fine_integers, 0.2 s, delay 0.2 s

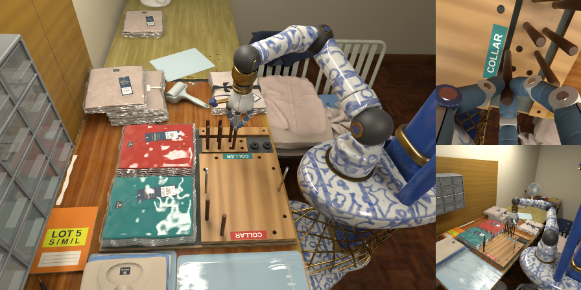R 430 -139 176, 1 0 -100, -31 -95 0, 6, tips 0 -13 146, 9 5 146, -9 5 146. Base. Camera 609 549 856, -12 -66 -74, -99 11 5
42961,-13917,17579,-31008,4946,-113,599,0,-1254,14622,910,477,14637,-886,500,14635,0,0,0

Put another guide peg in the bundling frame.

40374,-3381,18114,-30998,4941,-69,0,0,0,13961,-686,-416,13641,742,-398,13541,2,0,0
